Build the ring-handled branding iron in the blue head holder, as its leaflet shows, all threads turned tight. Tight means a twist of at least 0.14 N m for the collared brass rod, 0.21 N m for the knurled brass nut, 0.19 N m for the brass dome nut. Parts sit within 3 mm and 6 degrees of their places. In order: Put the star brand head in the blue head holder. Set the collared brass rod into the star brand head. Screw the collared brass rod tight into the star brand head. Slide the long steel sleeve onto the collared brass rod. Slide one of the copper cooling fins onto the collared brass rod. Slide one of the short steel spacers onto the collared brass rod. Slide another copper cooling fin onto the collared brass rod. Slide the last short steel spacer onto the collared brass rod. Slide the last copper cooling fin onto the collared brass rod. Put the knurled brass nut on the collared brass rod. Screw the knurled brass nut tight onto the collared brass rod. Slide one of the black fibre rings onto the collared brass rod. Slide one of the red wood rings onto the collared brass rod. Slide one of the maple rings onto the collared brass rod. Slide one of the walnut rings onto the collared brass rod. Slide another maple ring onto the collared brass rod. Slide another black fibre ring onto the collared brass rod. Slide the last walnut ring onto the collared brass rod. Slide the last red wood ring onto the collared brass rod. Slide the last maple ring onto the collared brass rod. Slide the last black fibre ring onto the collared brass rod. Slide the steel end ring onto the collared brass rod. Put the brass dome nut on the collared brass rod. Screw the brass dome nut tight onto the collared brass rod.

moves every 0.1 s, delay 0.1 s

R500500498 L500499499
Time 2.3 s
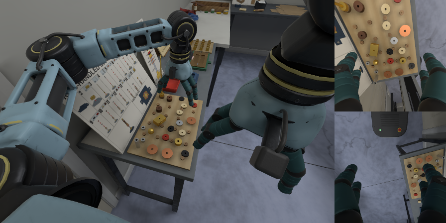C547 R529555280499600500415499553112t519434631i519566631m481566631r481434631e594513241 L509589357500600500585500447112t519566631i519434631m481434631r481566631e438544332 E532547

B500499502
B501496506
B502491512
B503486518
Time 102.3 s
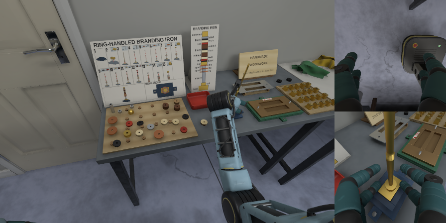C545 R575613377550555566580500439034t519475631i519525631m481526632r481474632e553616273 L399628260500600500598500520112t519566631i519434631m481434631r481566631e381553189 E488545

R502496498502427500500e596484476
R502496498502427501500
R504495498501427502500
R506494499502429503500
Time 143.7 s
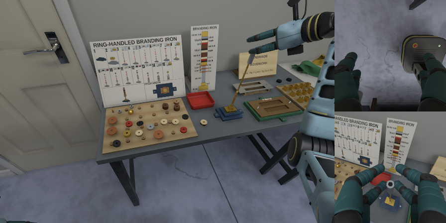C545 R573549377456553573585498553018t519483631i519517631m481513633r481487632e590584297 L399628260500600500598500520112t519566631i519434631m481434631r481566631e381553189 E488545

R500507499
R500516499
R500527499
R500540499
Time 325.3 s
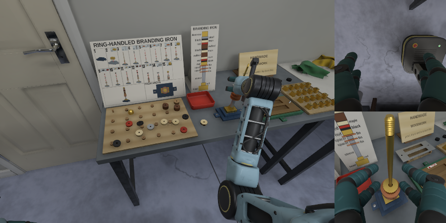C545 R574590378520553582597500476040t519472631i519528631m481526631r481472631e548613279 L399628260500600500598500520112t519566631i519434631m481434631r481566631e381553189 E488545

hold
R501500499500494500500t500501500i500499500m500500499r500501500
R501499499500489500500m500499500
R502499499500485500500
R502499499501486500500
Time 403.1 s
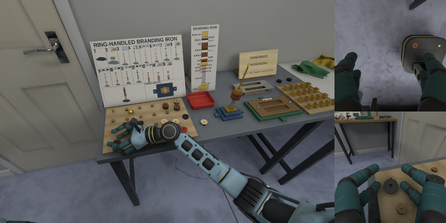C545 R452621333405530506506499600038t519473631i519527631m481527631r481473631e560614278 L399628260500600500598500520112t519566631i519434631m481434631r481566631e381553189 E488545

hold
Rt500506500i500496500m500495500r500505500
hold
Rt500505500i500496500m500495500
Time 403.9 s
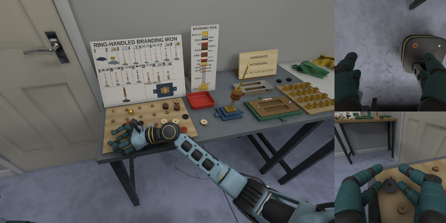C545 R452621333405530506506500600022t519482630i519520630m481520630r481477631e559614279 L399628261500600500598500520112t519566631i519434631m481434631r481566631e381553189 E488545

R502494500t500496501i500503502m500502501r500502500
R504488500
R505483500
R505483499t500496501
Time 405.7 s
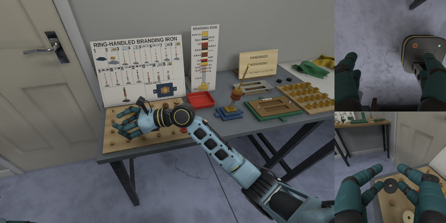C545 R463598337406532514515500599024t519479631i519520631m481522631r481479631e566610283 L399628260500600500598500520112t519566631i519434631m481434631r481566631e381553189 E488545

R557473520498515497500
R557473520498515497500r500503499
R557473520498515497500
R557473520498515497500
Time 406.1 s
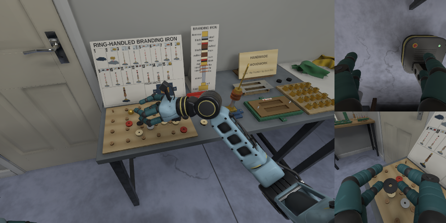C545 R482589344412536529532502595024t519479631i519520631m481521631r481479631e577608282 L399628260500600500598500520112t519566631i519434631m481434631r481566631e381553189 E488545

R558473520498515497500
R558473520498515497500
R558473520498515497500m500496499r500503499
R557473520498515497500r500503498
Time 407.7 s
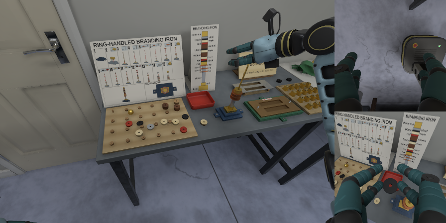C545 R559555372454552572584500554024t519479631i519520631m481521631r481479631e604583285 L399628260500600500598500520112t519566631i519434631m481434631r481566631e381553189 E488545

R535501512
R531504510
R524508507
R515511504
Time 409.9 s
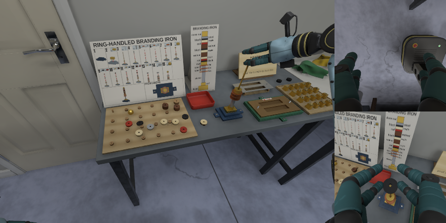C545 R573558377456552573585499552024t519479631i519520631m481521631r481479631e606583283 L399628260500600500598500520112t519566631i519434631m481434631r481566631e381553189 E488545

hold
Rm500494499
R500500499
hold
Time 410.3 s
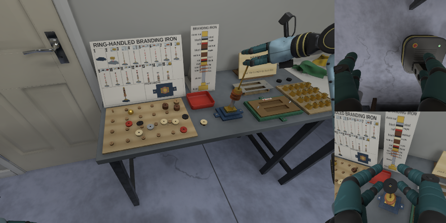C545 R573559378456552573585499552024t519479631i519520631m481521631r481479631e606583283 L399628260500600500598500520112t519566631i519434631m481434631r481566631e381553189 E488545

Rm500494498
hold
Rr500506499
hold
R500501498
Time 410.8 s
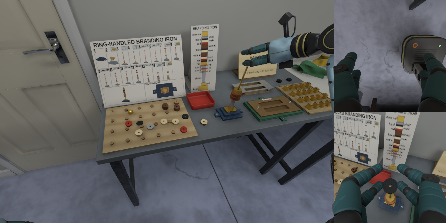C545 R573559378456552573585499552024t519479631i519520631m481520631r481479631e606583283 L399628260500600500598500520112t519566631i519434631m481434631r481566631e381553189 E488545

R500503498
R500504499m500495498
R500503499
hold
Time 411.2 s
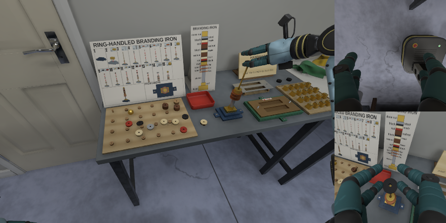C545 R573560378456552573585499552024t519479631i519520631m481520631r481479632e606583283 L399628260500600500598500520112t519566631i519434631m481434631r481566631e381553189 E488545

hold
Rm500495499r500506498
hold
R501501499
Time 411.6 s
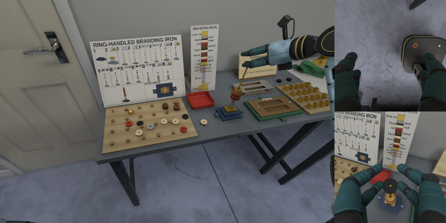C545 R573560378456552573585499552024t519479631i519520631m481521631r481479631e606584282 L399628260500600500598500520112t519566631i519434631m481434631r481566631e381553189 E488545

R501512499r500506498
R500524499
R500535499
R500542499m500494499
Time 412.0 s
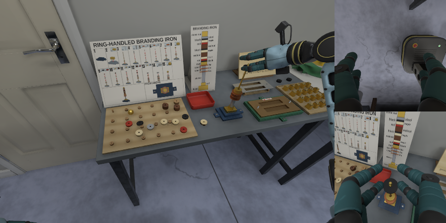C545 R573565378456552573585499552024t519479631i519520631m481521631r481480631e606586281 L399628260500600500598500520112t519566631i519434631m481434631r481566631e381553189 E488545

R500545499
R500545500
R500540500
R500534499
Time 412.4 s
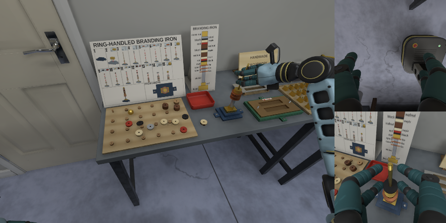C545 R573579378456552573585499552024t519479631i519520631m481521631r481480631e604593275 L399628260500600500598500520112t519566631i519434631m481434631r481566631e381553189 E488545

R500522499m500493498
hold
hold
hold
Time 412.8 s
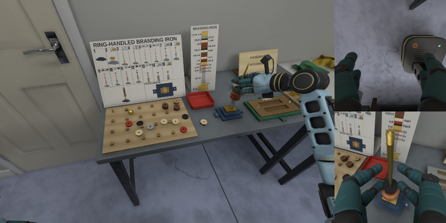C545 R573588378456552573585499552024t519479631i519520631m481521631r481480631e602597272 L399628261500600500598500520112t519566631i519434631m481434631r481566631e381553189 E488545

hold
Rt500498501i500503501m500502501r500498501
Rt500487503i500514503m500513503r500487503
Rt500473503i500530503m500528503r500472503
Rt500463500i500539500m500539500r500461500
Rt500468497i500534497m500534497r500466497
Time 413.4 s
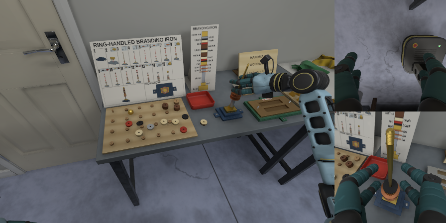C545 R573588378456552573585499552050t519466634i519532634m481532634r481468634e602597272 L399628261500600500598500520112t519566631i519434631m481434631r481566631e381553189 E488545

hold
hold
Rt500497499
hold
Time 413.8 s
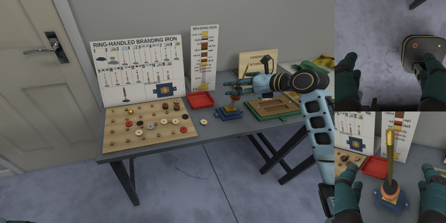C545 R573588378456552573585499552112t519435631i519565632m481564632r481436631e602597272 L399628261500600500598500520112t519566631i519434631m481434631r481566631e381553189 E488545

R503499494t500512500i500489500m500489500r500512500
R509498485t500512500
R512496474t500511500i500490500m500489500r500511500
R513494465t500511499i500491499m500490499r500510499
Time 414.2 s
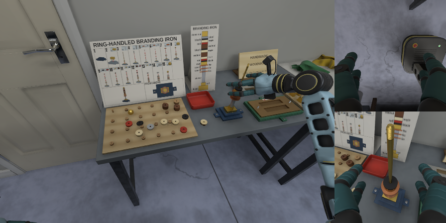C545 R575587375456552573585499552095t519445631i519556632m481556632r481445632e603598270 L399628260500600500598500520112t519566631i519434631m481434631r481566631e381553189 E488545

R501493460t500511497i500490499m500490499r500511498
R481493459t500511492i500490498m500490496r500511493
R461497464500498500500t500517483i500489491m500488488r500514486
R448503472499494500500t500515484i500486485m500483482r500516483
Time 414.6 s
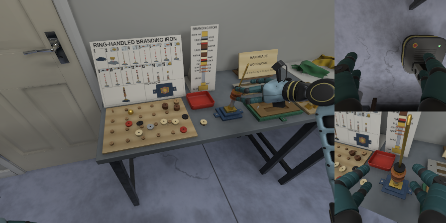C545 R574585364456552573585499552073t519457628i519547631m481546630r481456629e603601262 L399628261500600500598500520112t519566631i519434631m481434631r481566631e381553189 E488545

R442509481499491500500t500511488i500485483m500485484r500513486
R440515488499489500500t500507493i500488487m500489489r500510490
R439518492500488500500t500502497i500491490m500493493r500503496
R439519493500487501500t500502498i500497496m500498497r500502497
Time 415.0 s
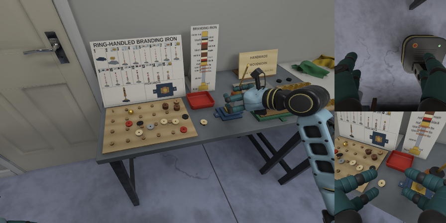C545 R554589357450553568580499560038t519474610i519529613m481527612r481473612e601604260 L399628261500600500598500520112t519566631i519434631m481434631r481566631e381553189 E488545

R438518494500487501500i500498497m500498498r500502498
R438518494499487501500i500498499r500502499
R440521494499487500500t500505498i500492497m500493497r500507497
R444526494500487500500t500502499i500497499m500498499r500502499
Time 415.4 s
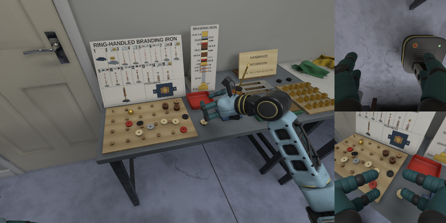C545 R532595355440553560571500570033t519475609i519525610m481525610r481475610e597606264 L399628261500600500598500520112t519566631i519434631m481434631r481566631e381553189 E488545

R453533495500489500500t500499500i500500499m500501500r500499500
R465540496t500498501m500502501r500498501
R478542497i500502500
R489537497m500501500
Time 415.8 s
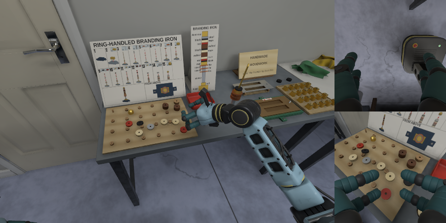C545 R518605354435554553563500577031t519476609i519523609m481523609r481477609e591609266 L399628261500600500598500520112t519566631i519434631m481434631r481566631e381553189 E488545

R496526498
R499515499
hold
hold
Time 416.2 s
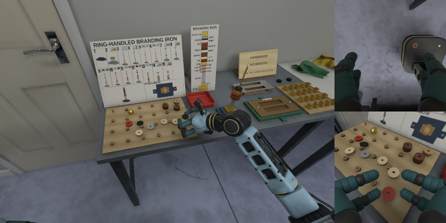C545 R515616353434553553562500578032t519476609i519524609m481524609r481476609e589611263 L399628261500600500598500520112t519566631i519434631m481434631r481566631e381553189 E488545

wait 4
R501499499
hold
hold
R499507498500499501500
R497514497
R497518497
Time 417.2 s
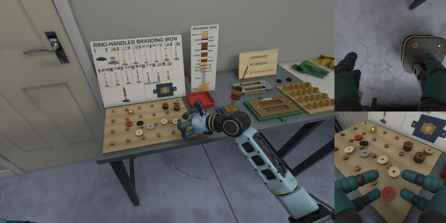C545 R515617353434553552562500578032t519476609i519524609m481524609r481476609e589611263 L399628261500600500598500520112t519566631i519434631m481434631r481566631e381553189 E488545

R499517498
R500511499
R501506499
hold
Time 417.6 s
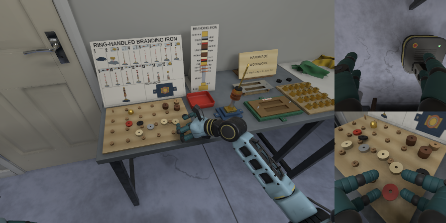C545 R514622353433553552562500579032t519476609i519524609m481524609r481476609e588612260 L399628261500600500598500520112t519566631i519434631m481434631r481566631e381553189 E488545

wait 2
Rt500505500i500495501m500495500r500505500
hold
Rt500505500i500495500m500495500r500505500
Rt500505500i500495500m500495500r500505500
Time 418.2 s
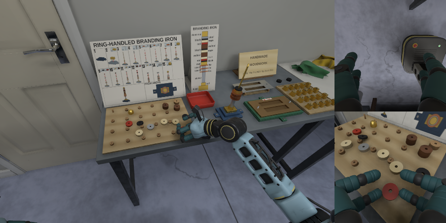C545 R514623353433553552562500579027t519479609i519522609m481522609r481478609e588612260 L399628261500600500598500520112t519566631i519434631m481434631r481566631e381553189 E488545

Rt500501499i500498499m500498499r500502499
Rt500502498i500495497m500496497r500505497
R501499499
R501493499t500503499i500496498m500496498r500504498
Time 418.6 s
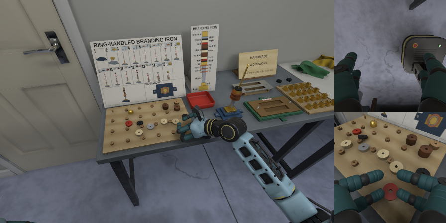C545 R514623353433553552562500579018t519483608i519517608m481518608r481483609e588612260 L399628261500600500598500520112t519566631i519434631m481434631r481566631e381553189 E488545

R501486499m500495498r500505498
R500482499i500497499r500504498
R500484499t500503499i500497499m500496499r500504498
R500488499t500499502i500503503m500502503r500497503
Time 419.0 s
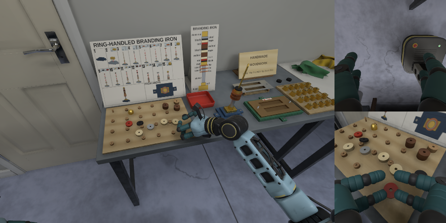C545 R514620353433553552562500579011t519486607i519513606m481514607r481487607e589612261 L399628261500600500598500520112t519566631i519434631m481434631r481566631e381553189 E488545

Rr500496503
hold
Rm500501501
hold
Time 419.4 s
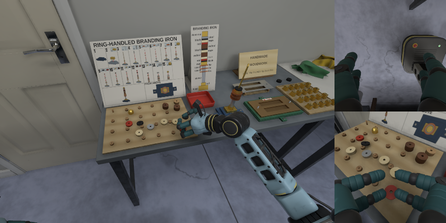C545 R514616353433553552562500579014t519485609i519515609m481515609r481485609e589612262 L399628261500600500598500520112t519566631i519434631m481434631r481566631e381553189 E488545

hold
R500497501t500491500i500509500m500509500r500491500
R498495503
Rr500493500
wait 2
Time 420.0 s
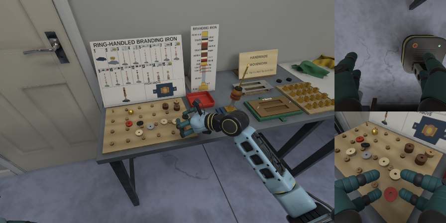C545 R514615353433553552562500579029t519477609i519522609m481522609r481478609e588612264 L399628261500600500598500520112t519566631i519434631m481434631r481566631e381553189 E488545

R501499499
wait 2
R501505499
R500510499
R500514499
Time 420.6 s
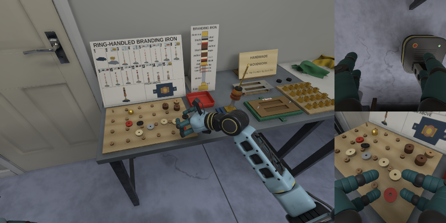C545 R514615354433553552562500579032t519476609i519524609m481524609r481476609e588612264 L399628261500600500598500520112t519566631i519434631m481434631r481566631e381553189 E488545

R500514499
R501514499
R501513499
R501509499
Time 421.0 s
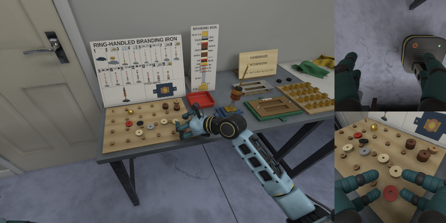C545 R514620354433553552562500579032t519476609i519524609m481524609r481476609e588612262 L399628261500600500598500520112t519566631i519434631m481434631r481566631e381553189 E488545

hold
hold
hold
hold
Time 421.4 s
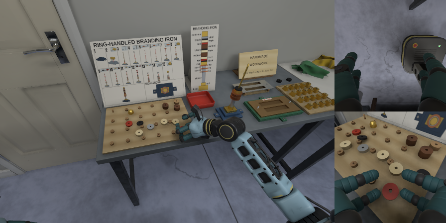C545 R514623354433553552562500579032t519476609i519524609m481524609r481476609e588613261 L399628261500600500598500520112t519566631i519434631m481434631r481566631e381553189 E488545

Rt500505500i500495500m500495500r500505500
hold
Rt500505500i500495500m500495500r500505500
Rt500505500i500495500m500495500r500505500
Rt500504500i500495500m500495500r500505500
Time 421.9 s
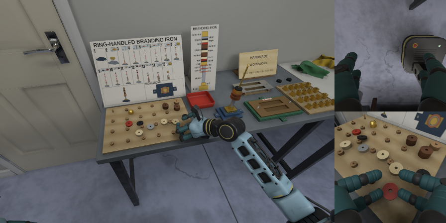C545 R514623354433553552562500579022t519481609i519519609m481519609r481481609e588613261 L399628261500600500598500520112t519566631i519434631m481434631r481566631e381553189 E488545

Rt500502498i500496497m500496497r500504497
Rm500497497r500503497
Ri500499498
R500496500i500499499m500497498r500503498
